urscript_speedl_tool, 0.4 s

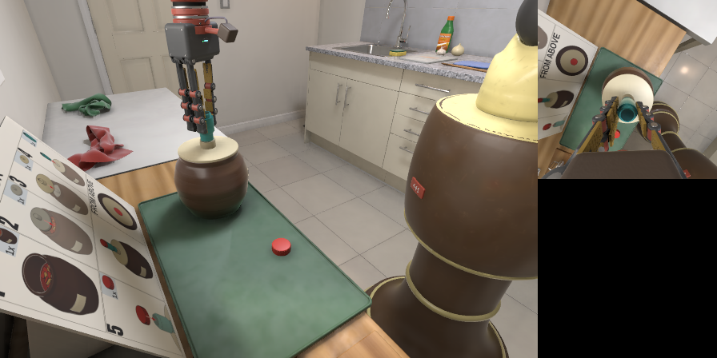R -138 208 587, 0 100 0, 47 0 88, 34. Camera 431, 0 52 85, 100 1 0

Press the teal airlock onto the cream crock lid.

speedl(in_tool([-0.001, 0.002, 0.020, 0.00, 0.00, 0.00]), a=5)
rq_move(208)
